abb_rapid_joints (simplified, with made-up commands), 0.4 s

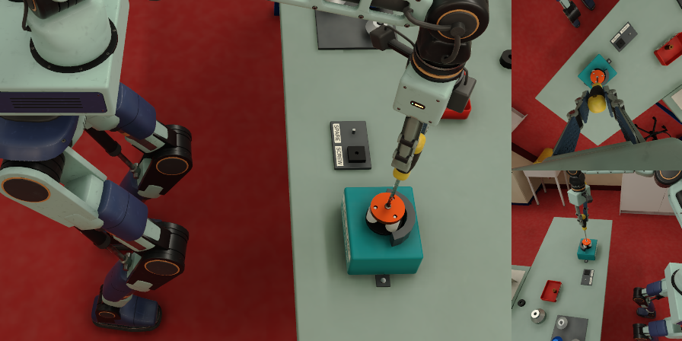R joints 53 47 51 64 -35 83 20, 560 -279 1051, 0 0 -100, 48 88 0, 31. Torso joints 342. Base. Camera 337 -857 1891, 1 54 -84, 100 0 1
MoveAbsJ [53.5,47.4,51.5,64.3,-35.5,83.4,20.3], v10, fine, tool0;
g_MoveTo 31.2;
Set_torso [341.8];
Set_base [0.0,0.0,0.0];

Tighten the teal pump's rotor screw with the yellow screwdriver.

MoveAbsJ [49.2,43.7,40.7,65.5,-27.4,80.3,71.5], v150, fine, tool0;
g_MoveTo 22.8;
Set_base [-0.1,0.0,0.0];
